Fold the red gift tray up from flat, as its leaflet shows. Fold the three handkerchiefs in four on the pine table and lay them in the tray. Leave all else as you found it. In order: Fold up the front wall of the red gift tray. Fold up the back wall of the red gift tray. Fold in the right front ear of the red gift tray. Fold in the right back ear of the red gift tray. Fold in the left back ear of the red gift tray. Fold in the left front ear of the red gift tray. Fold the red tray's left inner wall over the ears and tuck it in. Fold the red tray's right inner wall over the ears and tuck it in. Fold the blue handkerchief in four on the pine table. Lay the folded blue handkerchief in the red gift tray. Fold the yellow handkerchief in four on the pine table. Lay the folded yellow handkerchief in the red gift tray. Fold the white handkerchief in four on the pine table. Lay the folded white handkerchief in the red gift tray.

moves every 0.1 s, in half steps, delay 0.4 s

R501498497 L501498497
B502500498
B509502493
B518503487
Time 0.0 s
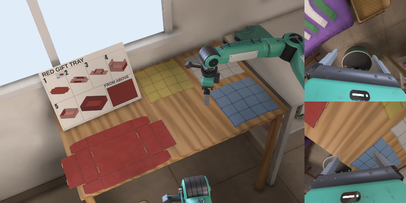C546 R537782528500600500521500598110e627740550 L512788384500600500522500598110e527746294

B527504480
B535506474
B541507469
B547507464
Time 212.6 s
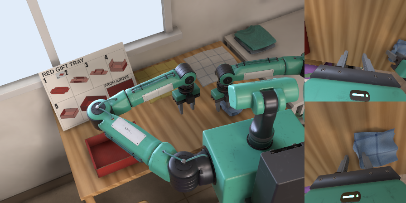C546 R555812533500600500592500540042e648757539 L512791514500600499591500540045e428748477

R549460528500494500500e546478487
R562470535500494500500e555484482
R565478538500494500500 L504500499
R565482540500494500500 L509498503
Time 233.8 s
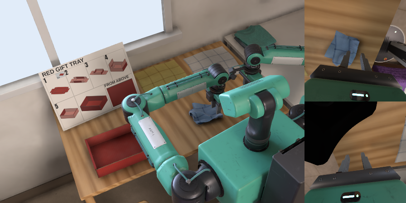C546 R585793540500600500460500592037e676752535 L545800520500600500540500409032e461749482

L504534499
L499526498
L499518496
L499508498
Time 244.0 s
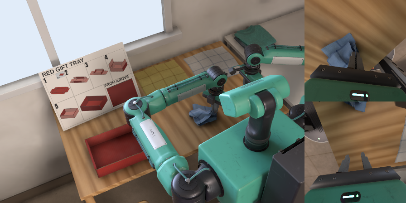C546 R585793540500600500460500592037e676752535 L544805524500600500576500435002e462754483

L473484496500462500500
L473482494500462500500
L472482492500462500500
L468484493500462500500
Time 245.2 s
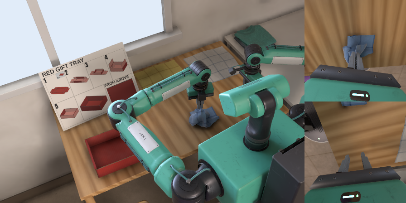C546 R585793540500600500460500592037e676751534 L526795521500600500599500516002e448748474

L472502486500462500500
L472504486500462500500
L474504485500462500500
L476506483500462500500
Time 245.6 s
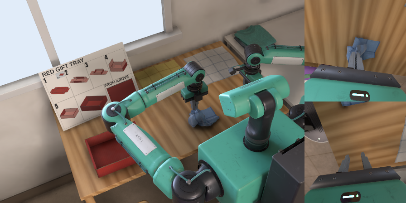C546 R585793540500600500460500592037e676752534 L520794519500600500590500543002e443746470

L477508482500464500500
L476508483500464500500
L478508484500462500500
L478508484500462500500
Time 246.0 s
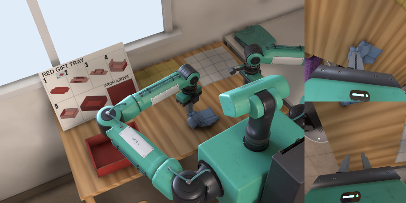C546 R585793540500600500460500592037e676752534 L514795516500600500574500568002e438746466

L480510483500462500500e484496482
L479512481500462500500e484502482
L479512480500464500500e481506479
L478514478500464500500
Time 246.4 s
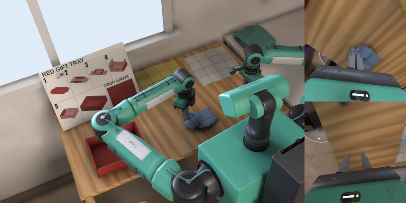C546 R585793540500600500460500592037e676752534 L510797513500600500552500586002e434748462

L481514479500462500500
L483516478500462500500
L484516478500464500500
L488514481500468500500
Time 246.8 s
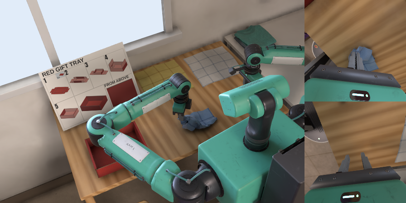C546 R585793540500600500460500592037e676752534 L505801509500600500525500597002e430748457

L491512484500474500500
L492508488500480500500
L493504492500486500500
L496502495500492500500
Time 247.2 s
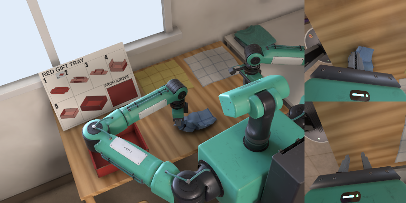C546 R585793540500600500460500592037e676752534 L501804505500600500497500600002e426750453

L499500496
hold
hold
R491498492500500500497
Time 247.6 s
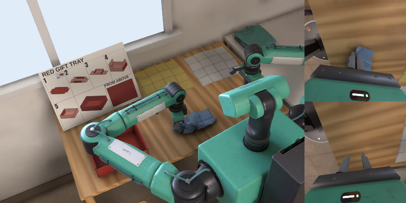C546 R585793540500600500460500592037e676752534 L500806503500600500484500599002e424751451

R481500485
R468502479499500503500
R457504472499500504500
R447504465497498505500
R439506461497500505496
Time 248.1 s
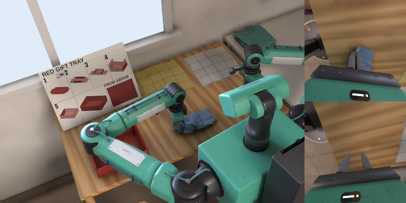C546 R584793540500600500460500592034e676752535 L500806503500600499483501599002e424751450

R434508458498500507500
R434508458498500507500e440504536
R437510459498500507500e438500530
R437514459498500507496
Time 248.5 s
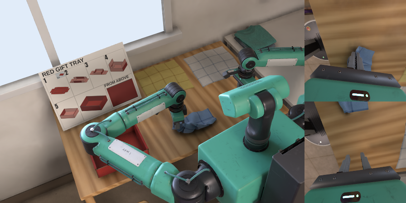C546 R575794534497600499459500591034e668753540 L500806503500600499483501599002e424751450

R439520461
R443526461
R452526467
R460524475
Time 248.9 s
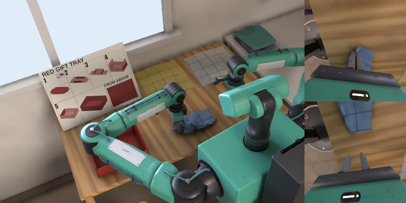C546 R561797526493600497460500591030e655753548 L500806503500600499483501599002e424751451

R471518482
R481512485
R491506490
hold
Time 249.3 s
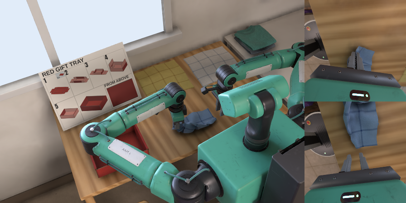C546 R550802519491600496460500591026e640756553 L500806503500600499483501599002e424751450

hold
hold
hold
hold
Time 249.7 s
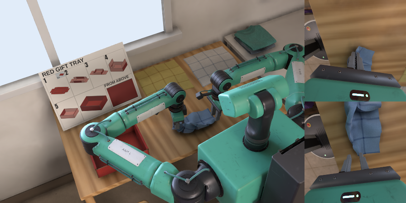C546 R544806515491600496460500592026e633758555 L500806503500600499483500599002e424751450

R500498500
hold
hold
R501498497
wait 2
R501504497
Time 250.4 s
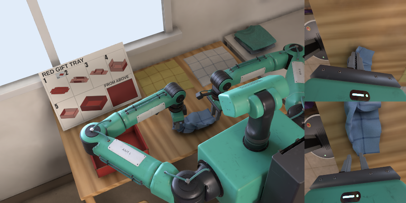C546 R544806515491600496460500591026e633758554 L500806503500600499483500599002e424751450

R501510497
R501516497
R501522497498500501500
R503524497
R503522497
R501518497e502506499
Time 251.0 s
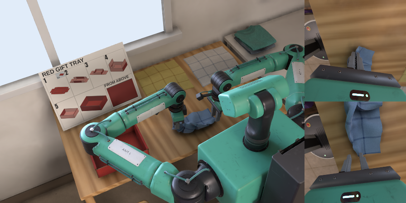C546 R544807515491600496460500591026e634759554 L500806503500600499483500599002e424751450

R501514497
hold
hold
hold
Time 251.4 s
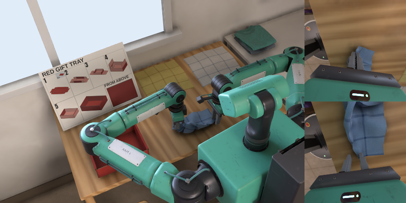C546 R545813515491599495460501591026e635762554 L500806503500600499483500599002e424751450

R499500498
R499502498
hold
R501502497
R501504497
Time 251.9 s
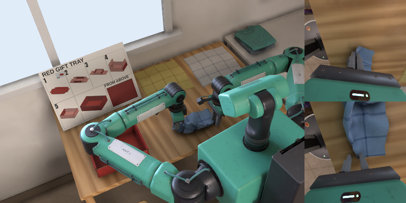C546 R545814515491599495460500591026e635762554 L500806503500600499483500599002e424751450

R500504500
R500504500
hold
hold
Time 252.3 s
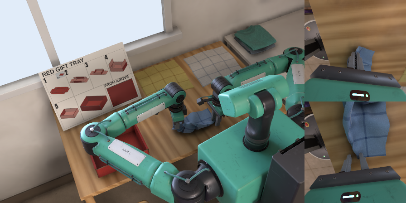C546 R545815515491599495460500591026e635763554 L500806503500600499483500599002e424751450

R499502498
R501502497500500500493
R501502496
R501502496500500500491
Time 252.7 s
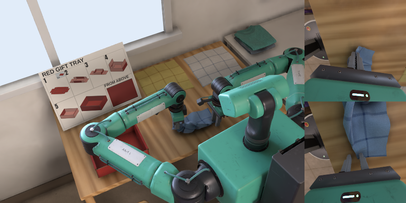C546 R545815515490599496460500591026e635763554 L500806503500600500483500599002e424751450

R503502495
R503502495500500500486
R503502495
hold
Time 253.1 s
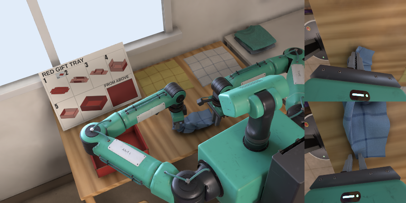C546 R545815515490599496460500591014e635763554 L500806503500600499483500599002e424751450

R501504496
R501504496
hold
hold
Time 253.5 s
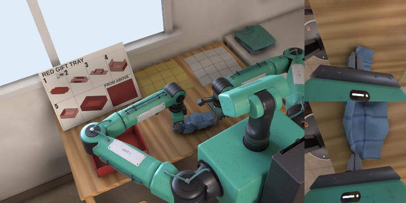C546 R545815514490599496460500591001e635763554 L500806503500600499483500599002e424751450

R499498498
R501494497
R501492497
R501492497499500498500
R499492498
R499490498
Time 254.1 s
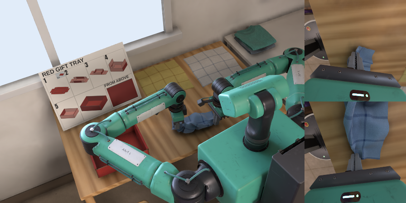C546 R545815514490599496460500591001e635763554 L500806503500600500483500599002e424751450

R499490498
hold
hold
hold
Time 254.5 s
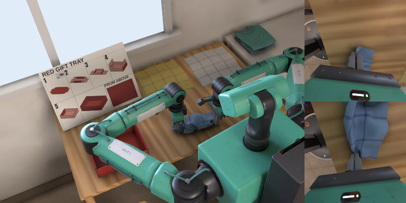C546 R545814514491600495460501591001e635762554 L500806503500600499483500599002e424751450

hold
hold
hold
hold
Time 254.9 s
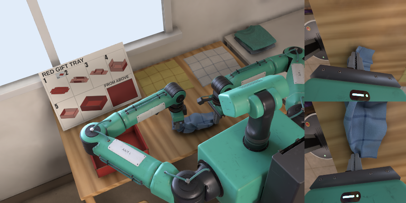C546 R545813514491600495460501591001e635762554 L500806503500600500483500599002e424751450

hold
hold
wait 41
R501490497500504500500 L500494500
R502480499501508502500 L498488501
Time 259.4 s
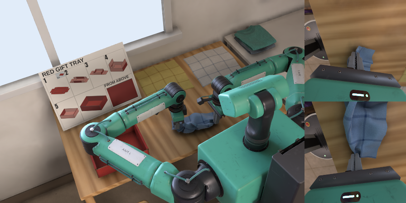C546 R545813514491600495460501591001e635762554 L500806503500600499483500599002e424751450

R503472501501512502500 L496480501
R504464501500514500500 L495474504
R504454501500518500500 L494468508502500499500
R505446503500522500500 L494464513
R507444502500524500500 L493460519500506500500
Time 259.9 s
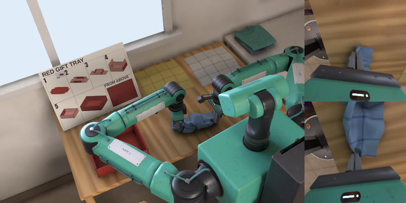C546 R545810514490599496463500593001e635761554 L499805503500600500483500599002e424751450

R507444502502524499500 L494456527500512500500
R507446502502522499500 L493456532501516502500
R505450503500520500500 L494458533501516502500
R504454501500520500500e504470499 L498460539502516499500
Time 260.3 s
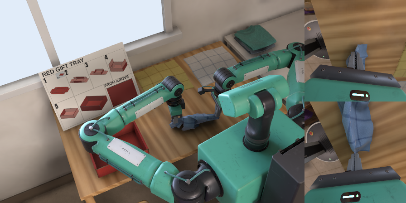C546 R546800515489599497478500598001e636756554 L498798506500600500484500599002e424748450

R506456498500520500500 L500464540502518499500
R505462496499524498500 L502468539500522500500
R503468495499530498500 L505470542501528502500
R499474492500532500500 L506474544501532502500
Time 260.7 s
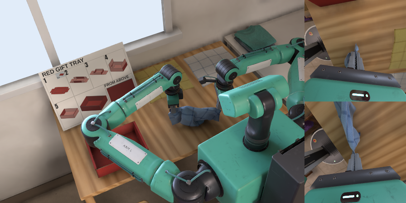C546 R548789516489599500494500600001e637750554 L497788513500600500496500600002e427743453

R499476490500532500500 L508476546502532499500
R499478490500532500500 L513480546502532499500e530488528
R499482490500534500500 L513482546501534502500
R496484489500534500500 L514484544501534502500
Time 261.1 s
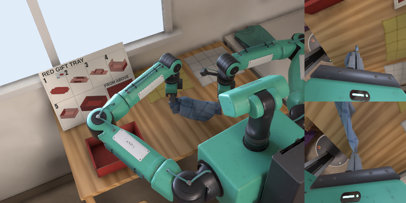C546 R548781515489599502515500599001e637744554 L498782523500600500515500599002e431740458

R494488489499532498500 L516488543502532499500
R491492490499532498500 L516492543502532499500
R489494491500534500500 L518494543503534501500
R488496489500534500500 L522496541503534501500
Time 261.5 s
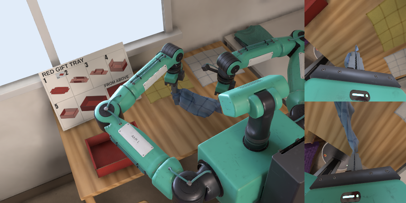C546 R548777514490599504539500592001e635740554 L501778534500600500539500592002e438738465

R488498489499534498500 L523498539501532502500
R486500490499532498500 L524500534501532502500
R484502488500532500500e475484500 L525500532502532499500
R482502489500532500500 L526500529502532499500
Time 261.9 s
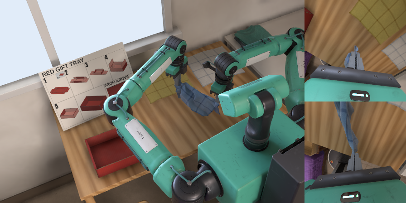C546 R546776512491599507561500579001e630737554 L505776544500600500561500579002e446737472

R481502487499532498500 L527502525503532501500
R484502488499528498500 L526502521503530501500
R486502490500524500500 L522502516502524499500
R491502490500518500500 L516500512502516499500
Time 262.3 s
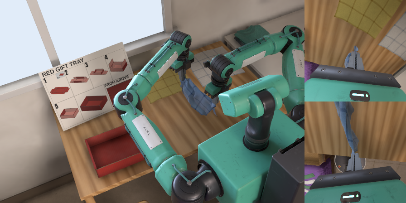C546 R543776511493599509579500561001e625734554 L511777552501600500579500561002e455738478

R493502490500512500500 L511500507503512501500
L503498503
hold
hold
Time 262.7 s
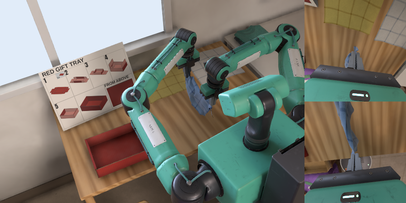C546 R539777510495599510590500544001e619731554 L516777556501600500590499544002e462738482

hold
hold
hold
hold
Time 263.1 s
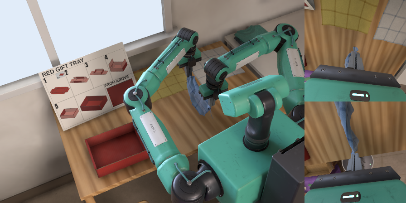C546 R538777509496599511592500540001e617731554 L517778557500600500592500540002e464739483

hold
hold
hold
hold
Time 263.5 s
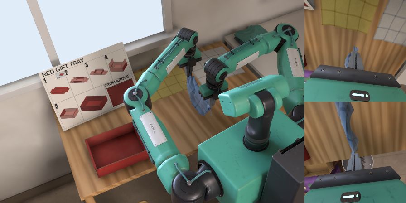C546 R538777509495599511592500540001e617731554 L517778557500600500592500540002e464739483

R496504495 L493504498
R492512494497498499500 L489510497e493502498
R486520496 L484518495e489506497
R482526495 L481524493500498500500e486514496
R475532493497500499500 L474532492e479522492
R470538491 L469536489e474524490
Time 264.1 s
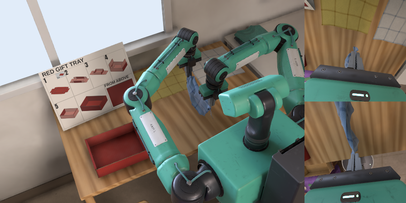C546 R538777509495599511592500540001e617731554 L517778557500600500592500540002e464739483

R467540488 L465538488e470524486
R467538488 L465538488
R467536488 L464536486
R466538486 L464534486
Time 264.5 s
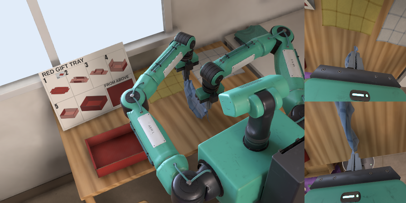C546 R534783509496599510592500540001e613734555 L513783556500600500592500540002e460741481

R463538484 L464536486
R465538484500498500500 L463536484
R465536484 L463536484
R465536484 L463536484
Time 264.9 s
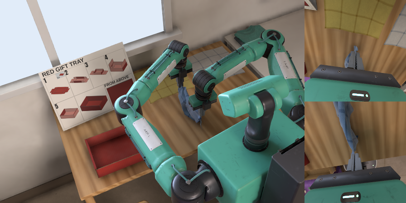C546 R527791507496600509592500540001e604738555 L506792554500600500591500540002e454746478

R465536484 L463534484
R465536484e462518493 L463534484e475514481
R465534482 L463534484
R465532482 L463530484
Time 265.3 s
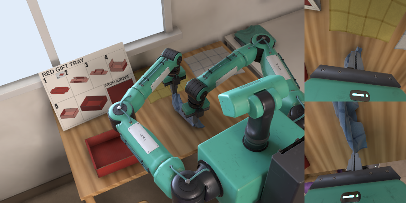C546 R519800505497600509592499540001e595743554 L498800551500600500591500540002e447751474

R467528483 L466526486
R472520486 L473518488
R479512488 L480512490
R486508490498498501514 L485506492500500500513
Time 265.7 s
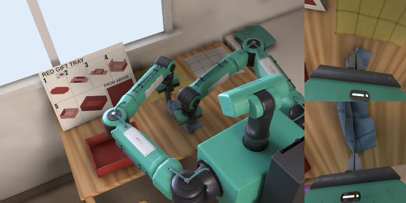C546 R511807502497600509592499540001e586746553 L491808548500600500591500541002e442754470

R491504492 L490502495
R492502496500500500523 L492500496500500500520
R492500496 L494498494
R492498494500500500506 L491496492500500500506
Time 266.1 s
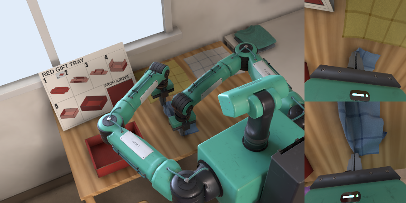C546 R505812499497600509592499540001e580749551 L484813546500600500591500541002e438757466

R489498493 L489496493
R487496494 L489496493
R489490493 L489490493
R492484494 L492484494
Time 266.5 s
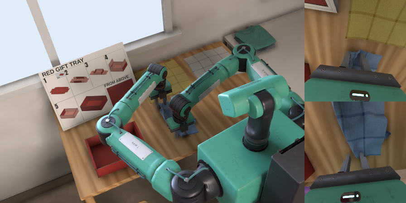C546 R503813498497600509592499540030e577750550 L482813545501600500591500540030e436757465

R497476497498498501500 L496476495
R504470499495498497500 L499470498
R509458503491500497500 L501458497
R516450505488500495500 L504450494500502500500
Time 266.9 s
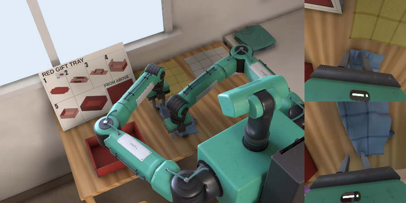C546 R500812497497600509592499540036e575750549 L479812544501600499591500540036e434757463

R536454514491492497500e540478512 L508452491501508502500e501472497
R553464521495484497500e556484518 L511464488501518502500e499476498
R561474527497478499500e565494519 L512474486500528500500
R564482528497472499500 L512480486500534500500
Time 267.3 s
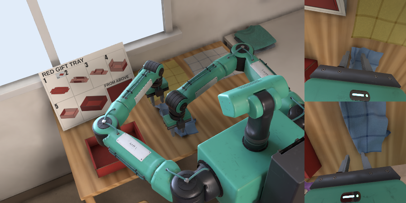C546 R500805497498600505591500541036e576748549 L479806543501600500591500540036e434754462

R571486530499468498500 L513486483500536500500
R576488532500468500500 L515488482500538500500
R576490534500468500500 L520490477500538500500
R575490537499468498500 L525492473500536500500
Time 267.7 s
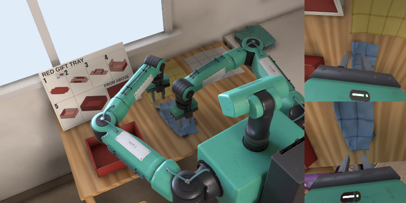C546 R510797501500600500586500550036e587744553 L480798541500600500596500528036e433749462

R569490537499468498500 L528494470500536500500
R560492535502466499500 L532496469500536500500e500494500
R548496531502464499500 L532498469498536501500
R538496526500464500500 L530500469498534501500
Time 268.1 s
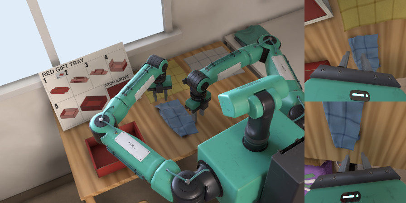C546 R526795509500600499571501570036e606745556 L484795537500600500600500500036e432749461

R533498525500464500500 L531502471499534498500
R533498525500464500500 L532502469499534498500
R531496526502462499500e542500493 L535502466500534500500
R529496526502462499500 L536502463500534500500
